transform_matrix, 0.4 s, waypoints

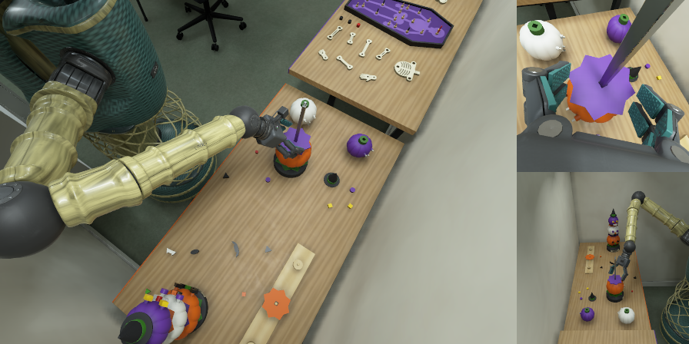R 732 -209 195, 60 29 -75, 45 -89 1, 96. Base. Camera 695 -649 947, -7 38 -92, 99 15 -1
matrix: 0.664 0.449 0.598 0.732 0.343 -0.893 0.291 -0.209 0.665 0.012 -0.747 0.195; gripper: 0.096
base: 0.000 0.000 0.000

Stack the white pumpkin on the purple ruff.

matrix: 0.664 0.449 0.598 0.684 0.343 -0.893 0.290 -0.226 0.665 0.013 -0.747 0.254
